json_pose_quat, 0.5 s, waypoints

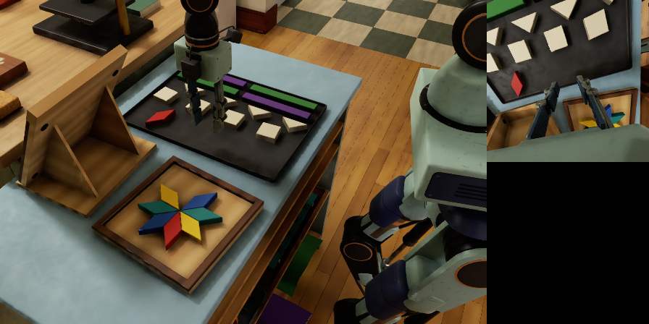R 504 -39 85, 0 0 -100, -95 31 0, 44. Base. Camera 253 678 689, 17 -70 -70, -97 -23 0
{"arm": {"position": [0.504, -0.039, 0.085], "rotation": [0.002, -0.589, 0.808, 0.000], "gripper": 0.044}, "base": [0.000, 0.000, 0.000]}

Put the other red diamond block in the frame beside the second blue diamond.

{"arm": {"position": [0.639, -0.106, 0.068], "rotation": [0.001, -0.604, 0.797, -0.003]}}
